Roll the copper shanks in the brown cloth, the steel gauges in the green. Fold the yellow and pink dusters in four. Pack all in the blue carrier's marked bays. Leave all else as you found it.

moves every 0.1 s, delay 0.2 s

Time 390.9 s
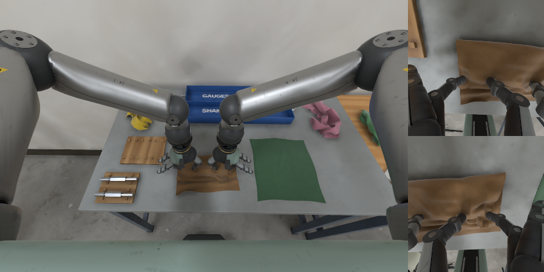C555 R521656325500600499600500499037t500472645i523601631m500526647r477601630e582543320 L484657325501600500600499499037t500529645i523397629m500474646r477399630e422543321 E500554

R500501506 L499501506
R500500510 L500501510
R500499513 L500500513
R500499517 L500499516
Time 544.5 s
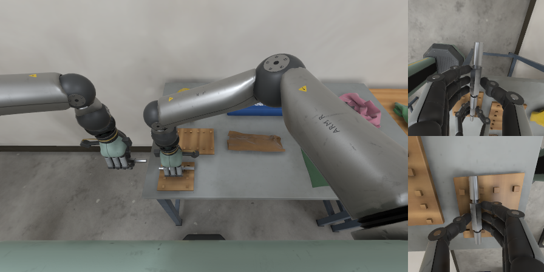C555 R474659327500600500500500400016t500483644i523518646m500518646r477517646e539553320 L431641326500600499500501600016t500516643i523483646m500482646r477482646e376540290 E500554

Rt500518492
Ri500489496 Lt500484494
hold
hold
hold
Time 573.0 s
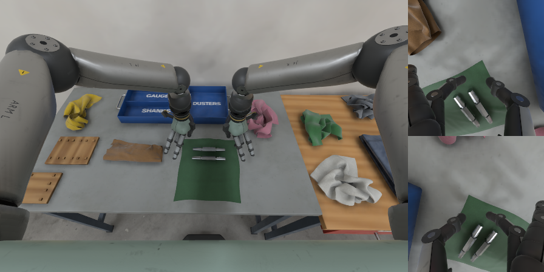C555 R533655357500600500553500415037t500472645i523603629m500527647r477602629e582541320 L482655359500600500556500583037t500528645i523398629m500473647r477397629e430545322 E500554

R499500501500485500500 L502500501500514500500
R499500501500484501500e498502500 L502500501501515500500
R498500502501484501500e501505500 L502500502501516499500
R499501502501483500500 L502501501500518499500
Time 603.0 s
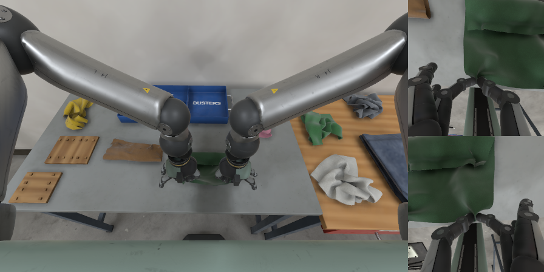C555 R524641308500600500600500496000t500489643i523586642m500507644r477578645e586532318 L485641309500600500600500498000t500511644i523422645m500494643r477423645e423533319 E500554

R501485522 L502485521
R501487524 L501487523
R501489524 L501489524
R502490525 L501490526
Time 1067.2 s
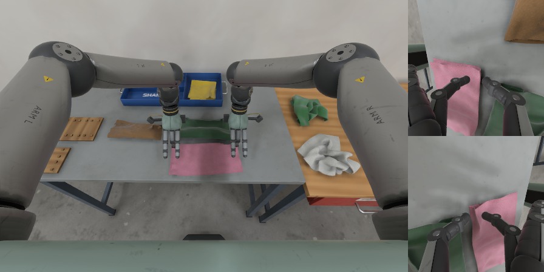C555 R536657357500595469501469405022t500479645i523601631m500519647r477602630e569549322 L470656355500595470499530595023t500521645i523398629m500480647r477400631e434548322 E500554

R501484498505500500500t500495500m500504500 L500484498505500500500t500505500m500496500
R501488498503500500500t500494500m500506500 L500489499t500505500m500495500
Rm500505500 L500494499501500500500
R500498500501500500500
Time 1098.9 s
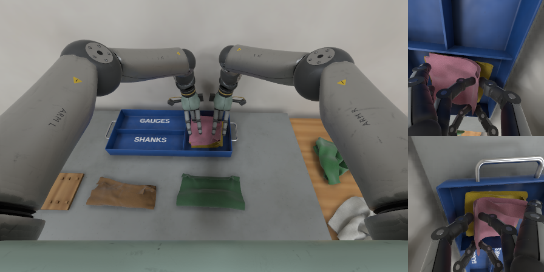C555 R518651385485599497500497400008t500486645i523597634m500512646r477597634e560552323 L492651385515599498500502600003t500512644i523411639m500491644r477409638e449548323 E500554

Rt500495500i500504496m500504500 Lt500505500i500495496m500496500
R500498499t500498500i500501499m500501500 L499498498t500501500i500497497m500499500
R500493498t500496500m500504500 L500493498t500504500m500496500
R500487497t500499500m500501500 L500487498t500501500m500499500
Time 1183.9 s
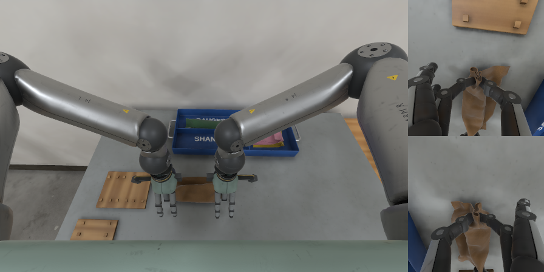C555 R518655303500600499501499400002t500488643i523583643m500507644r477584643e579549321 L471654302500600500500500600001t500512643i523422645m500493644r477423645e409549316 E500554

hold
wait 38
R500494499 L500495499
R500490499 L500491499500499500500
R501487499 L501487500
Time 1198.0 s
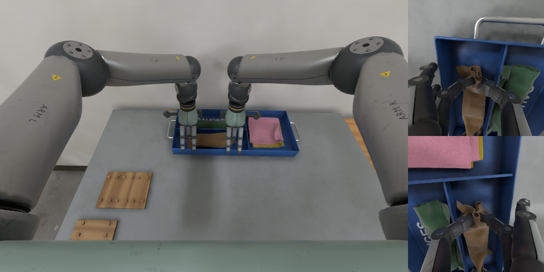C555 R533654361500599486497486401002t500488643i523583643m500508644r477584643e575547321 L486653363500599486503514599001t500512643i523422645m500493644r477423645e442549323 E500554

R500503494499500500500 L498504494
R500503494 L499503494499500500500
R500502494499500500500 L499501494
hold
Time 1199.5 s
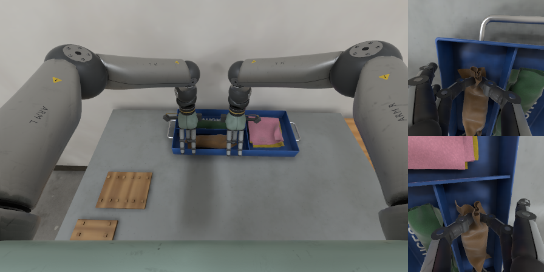C555 R533656359500599484497484401002t500488643i523583643m500508644r477584643e576548321 L486656360500599485503515599001t500512643i523422645m500493644r477422645e441550323 E500554

Rt500518491m500473484 Lt500481490m500527484
Rt500516492m500475486 Lt500483492m500525486
Rt500515493i500506496m500478488r500506496 L499500498t500484493i500498499m500522488r500498499
Rt500508497i500507495m500488495 Lt500491497i500488494m500512495r500490495
R499499499t500498500i500514491m500503500r500512491 L499499498499500500500t500502501i500486492m500497501r500482490
Rt500495501i500518487m500508501r500518486 L500499498t500505501i500483489m500492502r500483489
Rt500494501i500517487m500508501 Lt500506501i500487491m500491502r500487491
Rt500492501i500510492m500509501 L500499498t500508501i500489492m500490502r500490492
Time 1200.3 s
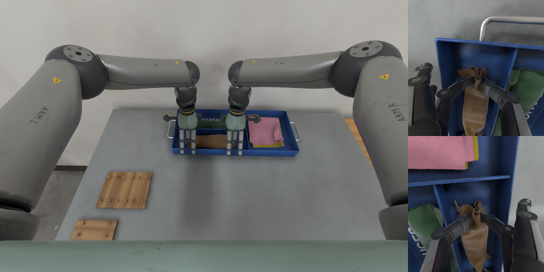C555 R533656359500599484497484401004t500487644i523587642m500509645r477587641e576548321 L486656360500599484503516599003t500513644i523413641m500492645r477413640e441551323 E500554

Rt500496501i500504496m500504501r500504496 L500497498t500503500i500493495m500496500r500494495
R500496499t500496500i500501499m500504500r500503497 L499495498t500504500m500496500
R500491499501500500500t500497500i500502498m500503500 L499492499501500500500t500502500
R501486498502500500500t500497500m500503500r500503498 L499487499502500500500t500504500m500497500
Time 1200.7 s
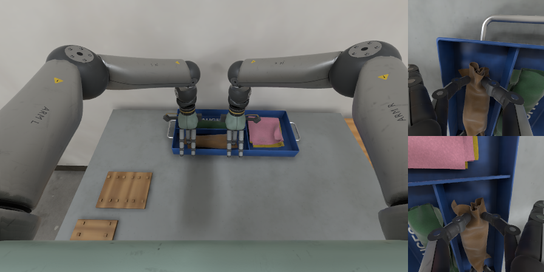C555 R533656359500599484497484401019t500481645i523601630m500518646r477601631e576548321 L486656360500599484503516599020t500519645i523398630m500482647r477399630e441550323 E500554

R501483498503500500500t500497500m500503500 L499482498503500500500
R501481499503500500500t500497500r500502498 L499480498503499500500t500503500m500497500
R501481498502500499500t500497500m500503500 L498482498503500500500
R502482497503500499500t500497500r500501499 L497482498503500500500t500503500m500497500
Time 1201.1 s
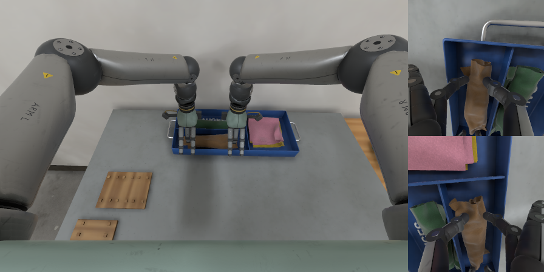C555 R533651359500599487497487401025t500478645i523601631m500521646r477601631e579545321 L486651360500599486503514599025t500522645i523398630m500479647r477398629e438547323 E500554

R502483495503500500500t500497500m500503500 L497483495503500500500
R503482493503500500500e509487496 L497482492503500500500t500503500m500497500
R503482491503500500500t500497500m500503500e510485495 L497482491502500500500
R503483490503500500500e510488495 L496483491502500500500t500503500m500497500
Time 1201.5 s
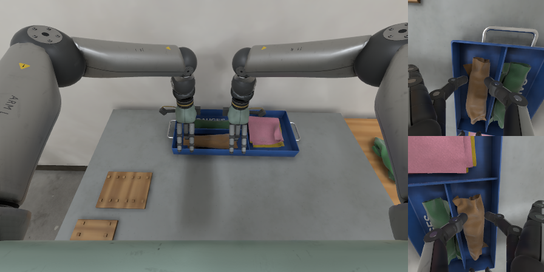C555 R534644358500600491497491400032t500475645i523601631m500524646r477602629e583540319 L485643359500600491503509600031t500525645i523399630m500477647r477398629e433542322 E500554

R503487491t500497500m500503500 L497487492502500500500
R502491494501500500500 L498491494t500503500m500498500
R501495496 L499495496501500500500
Lm500499500
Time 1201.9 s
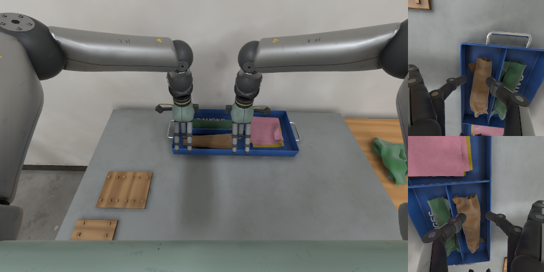C555 R535637355500600495497495400037t500472645i523601631m500527646r477602629e588534317 L484636356500600495503505600037t500528645i523399630m500474647r477398629e428537321 E500554

L499499498
hold
hold
hold
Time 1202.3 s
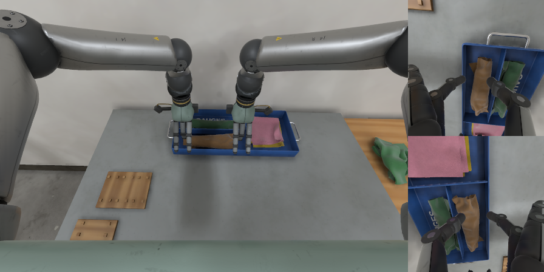C555 R536636354500600495497495400040t500470645i523601631m500528646r477602629e589533316 L483635355500600496503504600040t500530645i523399630m500472647r477398629e427536320 E500554

R501497497t500498500m500502500 L498497497t500501500m500499500
R502495496501500500500 L497495495
R504492493t500495500m500505500 L495493493501499500500t500504500m500495500
R506490490501499500500t500498500m500501500 L493491490t500501500m500499500
R508487488502499500500t500496500m500504500 L491487487501499499500t500504500m500496500e487490495
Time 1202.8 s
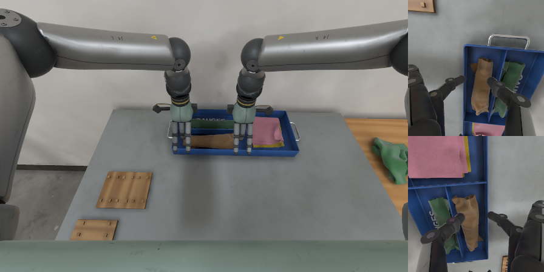C555 R536634353500600496497496400043t500469645i523601631m500530646r477602629e590533316 L482634354500600496502504600041t500530645i523399630m500472647r477398629e425536320 E500554

R509485487502499500500t500498500m500501500 L490485485502499499500t500501500m500499500
R510484485501499500500t500495500m500505500 L489485483t500505500m500496500
R511484484501499500500t500498500m500501500 L487485482501500500500t500501500m500499500e486487492
R512485483t500496500m500504500 L486485482t500504500m500496500
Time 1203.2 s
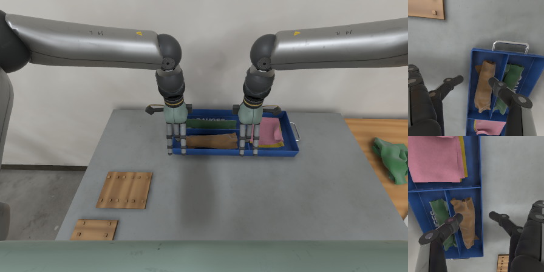C555 R540629348500600499499499400049t500466645i523601630m500533646r477602629e596530313 L478629349500600499501501600047t500533645i523399630m500468647r477398629e419532318 E500554

R512485482501500500500t500498500m500501500 L486485481501499500500t500501500m500499500
R512486481t500495500m500505500e514487487 L485486480t500505500m500496500
R513487480t500498500m500502500e512483486 L484487479t500501500m500499500e483488488
R517487476t500496500m500504500e516487483 L479487476t500504500m500496500e479486485
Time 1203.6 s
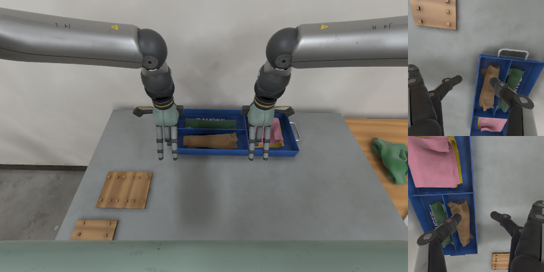C555 R545623341500600501499501400055t500463645i523601630m500535646r477602629e604526307 L472623341500600500500500600052t500536645i523399630m500466647r477398629e410526313 E500554

R520486471t500498500m500501500 L474486470t500501500m500499500
R522486466t500495500m500505500 L470486466t500505500m500495500e470488476
R524486464t500498500m500502500 L468486464t500502500m500499500e469485471
R525486463t500496500m500504500 L467486463499500500500t500505500m500496500e468489468
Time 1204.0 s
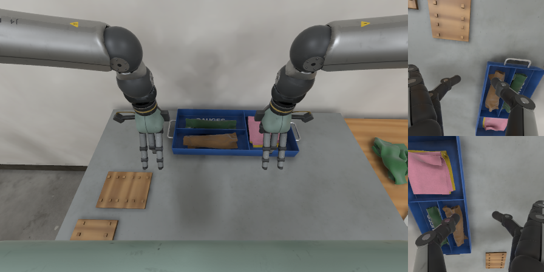C555 R553617330500600501499501400061t500460645i523601630m500539646r477602629e613520299 L463617330501600501500499600057t500538645i523399630m500463647r477398629e400521306 E500554

R524487464t500498500m500501500e523491468 L467487464t500502500m500499500
R521489468t500495500m500504500e518491470 L470489469t500504500m500495500
R518490473t500498500m500502500 L475490473t500501500m500498500
R513493480t500496500m500505500 L481493480t500504500m500495500
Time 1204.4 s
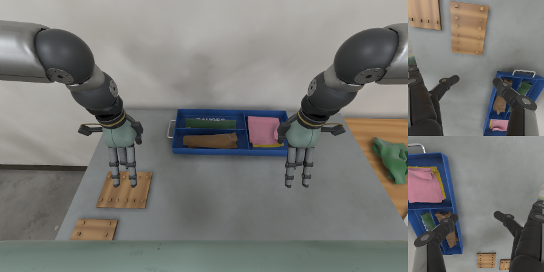C555 R563612315500600501500501400068t500456645i523601630m500542646r477603629e625519286 L448612315501600500500500600064t500542645i523399630m500460647r477398629e384517292 E500554

R509496487t500493500m500507500 L488495487t500507500m500493500
R505499494t500490500m500510500 L495498494t500510500m500490500
Rt500488500m500511500 Lt500512500m500489500
Lt500512500m500490500
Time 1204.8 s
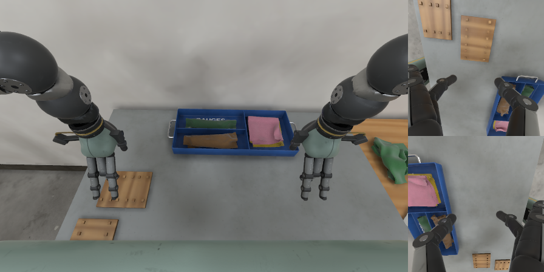C555 R569609308500600501500501400079t500451645i523601630m500548647r477603629e632519276 L441609308501600500500500600075t500546645i523399630m500454647r477398629e375519283 E500554

Rm500505500
hold
hold
hold
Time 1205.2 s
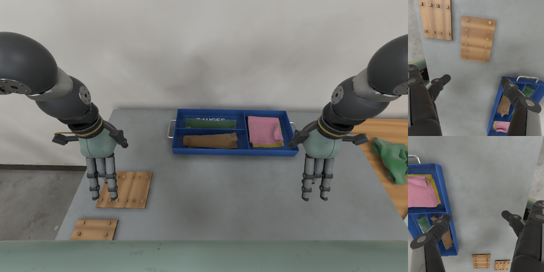C555 R569609308500600500500500400098t500442645i523601630m500557647r477603629e632519276 L441609308500600500500500600097t500558645i523399630m500443647r477398629e375519282 E500554

R500499499
L500499499
hold
hold
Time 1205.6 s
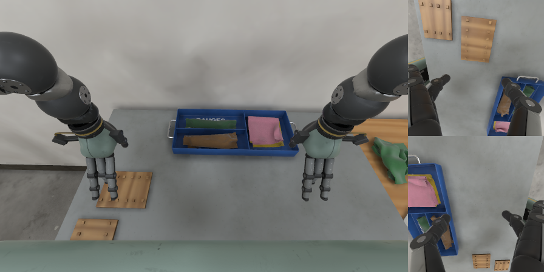C555 R569609308500600500500500400099t500441645i523602630m500558647r477603629e632519276 L441609308500600500500500600099t500559645i523399630m500443647r477398629e375519282 E500554

hold
hold
hold
hold
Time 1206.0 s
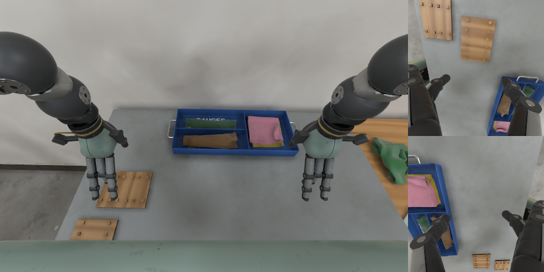C555 R569609308500600500500500400099t500441645i523602630m500558647r477603629e632519276 L441609308500600500500500600099t500559645i523399630m500443647r477398629e375519282 E500554

done
